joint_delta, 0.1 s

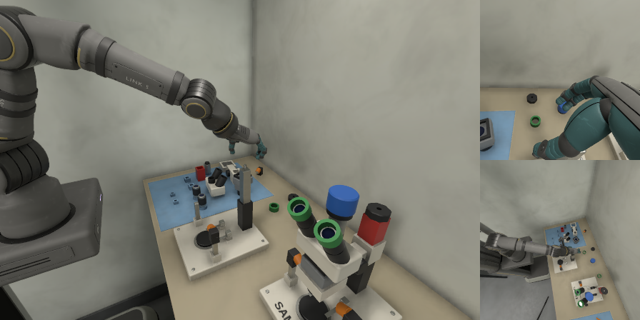R joints 39 21 20 98 27 27 1, 575 -106 1030, 19 48 -86, 86 -51 -9, 58, tips 12 4 105, 18 74 106, 3 75 105. Torso joints 551. Base. Camera 304 -610 1284, 40 80 -44, 89 -45 -1

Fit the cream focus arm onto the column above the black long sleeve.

R273477349528324429824501t500501500i500500500m500500500 B500500500
